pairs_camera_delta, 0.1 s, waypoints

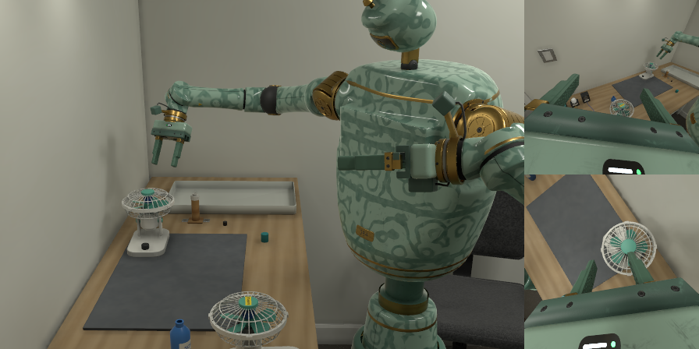R -291 -39 1777, -20 96 -18, -92 -12 37, 56. L 154 -19 923, -86 1 52, 51 -3 86, 110. Camera 1579, 0 -95 -31

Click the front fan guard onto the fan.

R: position x=+16 y=-17 z=+1 rotation rx=+0.0 ry=+0.7 rz=-0.1 | L: position x=+0 y=+0 z=+0 rotation rx=+0.0 ry=-0.9 rz=-0.3
